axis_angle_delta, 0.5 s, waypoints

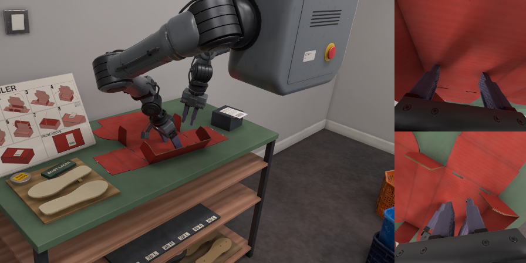R 459 -104 96, 14 10 -99, -80 -57 -17, 25. L 455 -24 20, -4 -50 -86, 100 -7 0, 74. Base. Camera -555 872 707, 63 -65 -42, -68 -73 9

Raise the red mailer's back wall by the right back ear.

right position: 8.6 -2.5 0.8; rotation: -0.09 0.26 0.96 37.9; gripper: 3.5
left position: -0.1 0.0 -1.0; rotation: 0.94 -0.09 0.32 0.3; gripper: 7.4
base: 0.0 0.0 0.0
